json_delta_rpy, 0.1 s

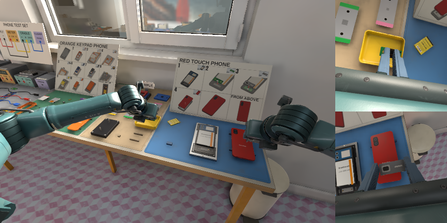R 553 -143 807, 63 0 -78, 0 -100 0, 53. L 599 255 773, 63 0 -78, 0 -100 0, 8. Base. Head 17 35. Camera 114 26 1168, 78 24 -57, 29 -96 0

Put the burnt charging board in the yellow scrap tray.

{"right": {"grip": 0.40}, "left": {"position": {"x": 1.6, "y": 5.5, "z": 0.0}, "grip": 0.00}}
